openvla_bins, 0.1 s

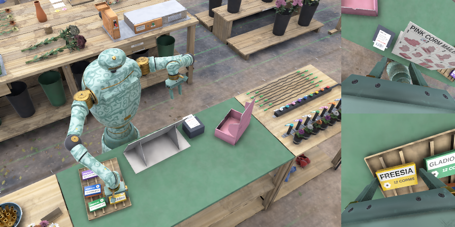R -315 494 1733, 0 68 74, -95 23 -21, 110. L 35 -119 1873, 12 83 55, -73 44 -52, 60. Base. Camera 1632, -1 -68 -73

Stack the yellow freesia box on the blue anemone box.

128 128 128 128 127 128 254 128 128 128 128 128 128 140 128 128 128
